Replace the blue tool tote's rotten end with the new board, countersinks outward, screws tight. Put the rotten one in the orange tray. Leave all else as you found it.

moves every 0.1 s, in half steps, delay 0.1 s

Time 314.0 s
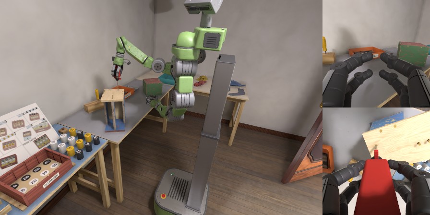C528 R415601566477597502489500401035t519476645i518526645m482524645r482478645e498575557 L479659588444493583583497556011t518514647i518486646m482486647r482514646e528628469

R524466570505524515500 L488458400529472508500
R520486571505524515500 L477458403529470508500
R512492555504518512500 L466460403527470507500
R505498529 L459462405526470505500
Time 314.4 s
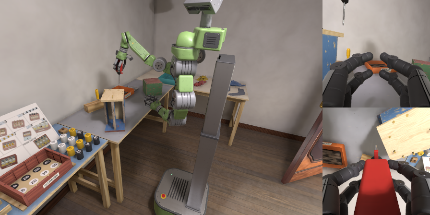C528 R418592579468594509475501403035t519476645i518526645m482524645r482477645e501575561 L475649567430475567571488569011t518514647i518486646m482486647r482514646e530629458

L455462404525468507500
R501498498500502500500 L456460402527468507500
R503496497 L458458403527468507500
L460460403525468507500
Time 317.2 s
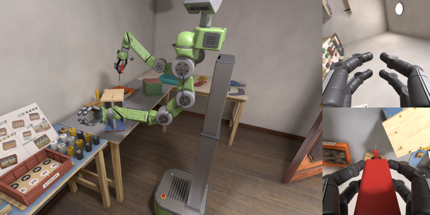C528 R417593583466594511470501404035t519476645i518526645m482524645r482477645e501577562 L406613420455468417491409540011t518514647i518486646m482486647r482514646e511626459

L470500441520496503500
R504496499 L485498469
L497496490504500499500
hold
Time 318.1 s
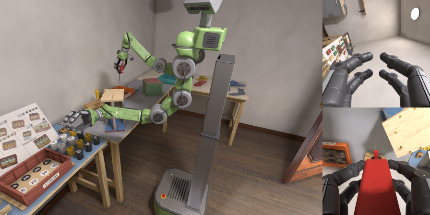C528 R417593583467594511470501404035t519476645i518526645m482524645r482477645e501577562 L399614407459479411492404527011t518514647i518486646m482486647r482514646e503623458

L504498501
R506496502
hold
hold
B501499501
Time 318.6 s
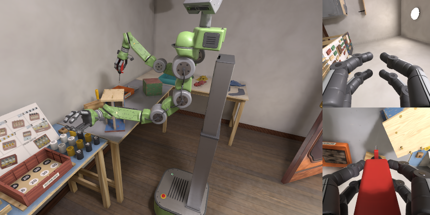C528 R418593583466594511470501404035t519476645i518526645m482524645r482477645e502577562 L399614408459479411492404527011t518514647i518486646m482486647r482514646e503623458

B505494507
B511487516
B519478527
B526470536
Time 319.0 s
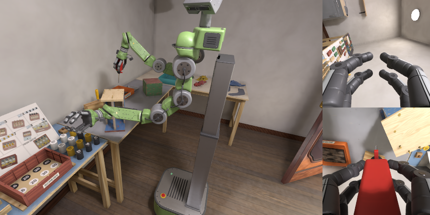C528 R416592582466593511472501404035t519476645i518526645m482524645r482477645e499577564 L400614406460479411491404526011t518514647i518486646m482486647r482514646e502623460

B533463544
B539458551
B543454557
B545451561
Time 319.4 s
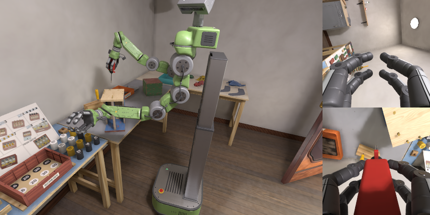C528 R398593582465594506484501401035t519476645i518526645m482524645r482477645e483577574 L405614406472479406488404525011t518514647i518486646m482486647r482514646e499623470

L503500497 B547450563
B547450563
B545452561
B543454558
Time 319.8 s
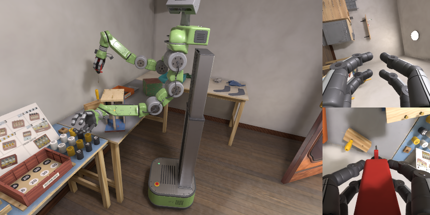C528 R373593576465594500502501400035t519476645i518526645m482524645r482477645e459577583 L412614404489479403484404523011t518514647i518486646m482486647r482514646e494623484

B539458553
B533463546
B527470537
B520477528
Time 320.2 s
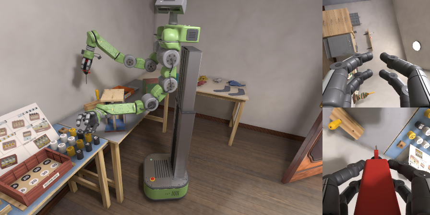C528 R352593568465594494518501402035t519476645i518526645m482524645r482477645e437577587 L418614403504479402480404520011t518514647i518486646m482486647r482514646e487623495

B513485518
hold
Rt499538480i501447466m501449466r501549467
hold
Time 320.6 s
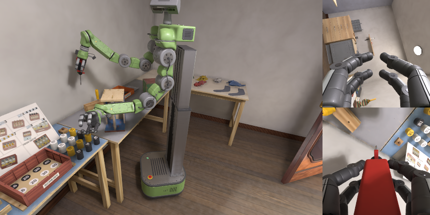C528 R345593563466594492524501403035t519476645i518526645m482524645r482477645e429577588 L420614403510479403479404519011t518514647i518486646m482486647r482514646e484623499

hold
hold
hold
hold
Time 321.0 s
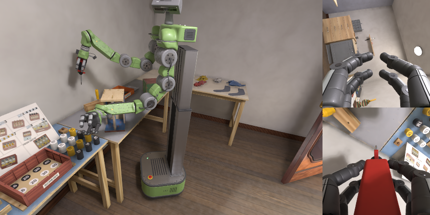C528 R347592562465594493524501403035t519476645i518526645m482524645r482477645e429577588 L421614402510479403479404518011t518514647i518486646m482486647r482514646e483623499

hold
hold
hold
hold
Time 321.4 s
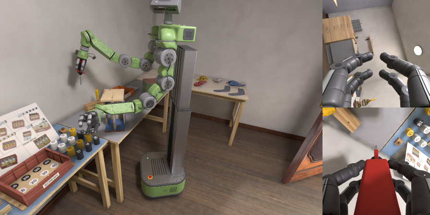C528 R346593563466594492524501403035t519476645i518526645m482524645r482477645e429577588 L420614403510479403479404519011t518514647i518486646m482486647r482514646e483623499

hold
hold
R497512514500508500500 Le496510499
R494528528499516497500
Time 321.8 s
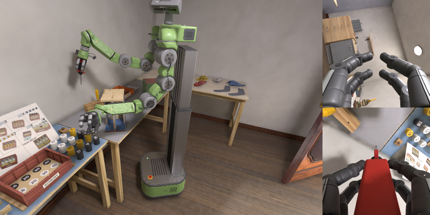C528 R346593563465594492524501403035t519476645i518526645m482524645r482477645e429577588 L421614403510479403479404518011t518514647i518486646m482486647r482514646e483623499

R491548543499526496500
R487558555498534495500
R487570561498538495500
R487568561499538496500i501447466m501449466r501549467
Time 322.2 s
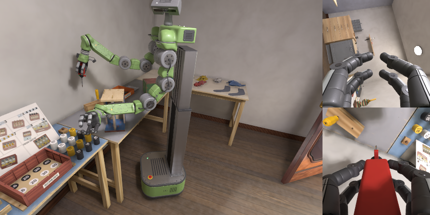C528 R343602570467594498506500400035t519476645i518526645m482524645r482477645e428583591 L420614403510479403479404518011t518514647i518486646m482486647r482514646e483624499

R485568560499538496500i501447466m501449466r501549467
R485568560499538496500i501447466m501449466r501549467
R486568559499538496500i501447466m501449466r501549467
R486568559499538496500i501447466m501449466r501549467
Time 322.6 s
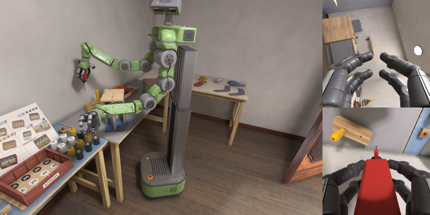C528 R340616582471596505482499402035t519476645i518526645m482524645r482477645e426590595 L420614403510479403479404519011t518514647i518486646m482486647r482514646e483624499

R486568559499538496500i501447466m501449466r501549467
R486568559497538497500i501447466m501449466r501549467
R485568556497536497500i501447466m501449466r501549467
R487568550499532497500i501447466m501449466r501549467
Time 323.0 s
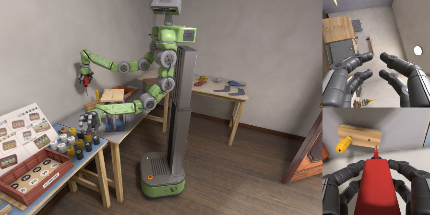C528 R336633596478597512452500412035t519476645i518526645m482524645r482477645e424594599 L420614403510479403479404518011t518514647i518486646m482486647r482514646e484624499

R492566535501520498500i501447466m501449466r501549467
R498560518500510500500i501447466m501449466r501549467
R502542505i501447466m501449466r501549467
R504524499499502502500i501447466m501449466r501549467
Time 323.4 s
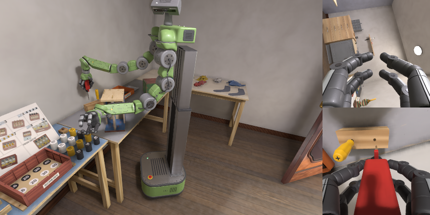C528 R333648603482597515438501421035t519476645i518526645m482524645r482477645e421596602 L420614403510479403479404519011t518514647i518486646m482486647r482514646e484624499

R504506499i501447466m501449466r501549467
Ri501447466m501449466r501549467
Ri501447466m501449466r502549467
Ri502447466m502449466r502549467
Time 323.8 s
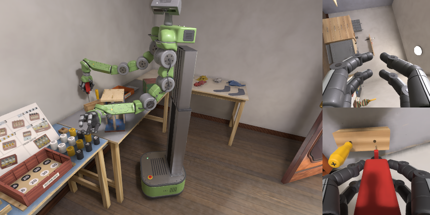C528 R334651604482597515438500422035t519476645i518526645m482524645r482477645e422598602 L420614403510479403479404519011t518514647i518486646m482486647r482514646e484624499

Ri502447466m502449466r502549467
R506502500i502447466m502449466r502549467
R511506500i502447466m502449466r502549467
R515514499i502447466m502449466r502549467
R515522499i502447466m502449466r502549467
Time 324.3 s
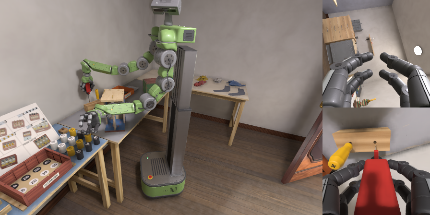C528 R335653603482597515438500422035t519476645i518526645m482524645r482477645e423599602 L420614403510479403479404519011t518514647i518486646m482486647r482514646e483624499

R511530500i502447466m502449466r502549467
R506532502i502447466m502449466r502549467
R504530501i502447466m502449466r502549467
R504532501i502447466m502449466r502549467
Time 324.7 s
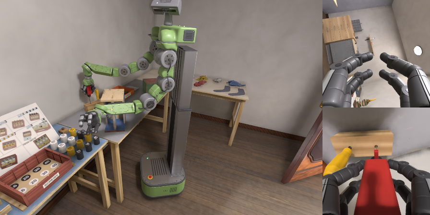C528 R336660603482597515438500422035t519476645i518526645m482524645r482477645e424602602 L420614403510479403479404519011t518514647i518486646m482486647r482514646e484624499

R504532501i502447466m502449466r502549467
R504530501i502447466m502449466r502549467
R502528501i502447466m502449466r502549467
R504528499i502447466m502449466r502549467
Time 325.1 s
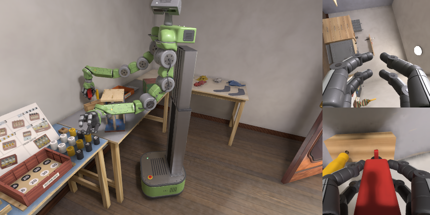C528 R336667603482597515438500422035t519476645i518526645m482524645r482477645e425603602 L420614403510479403479404519011t518514647i518486646m482486647r482514646e484624499

R504522499i502447466m502449466r502549467
R504510501i502447466m502449466r502549467
R502502501i502447466m502449466r502549467
Ri502447466m502449466r502549467
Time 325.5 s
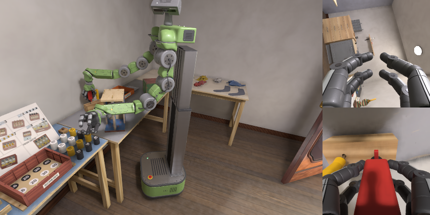C528 R336672603482597515438500422035t519476645i518526645m482524645r482477645e424603602 L420614403510479403479404519011t518514647i518486646m482486647r482514646e484624499

Ri502447466m502449466r502549467
Ri502447466m502449466r502549467
Rt499537480i502447466m502449466r502549467
Ri502447466m502449466r502549467
Ri502447466m502449466r502549467
R504494499i502447466m502449466r502549467
Ri502447466m502449466r502549467
Ri502447466m502449466r502549467
Ri502447466m502449466r502549467
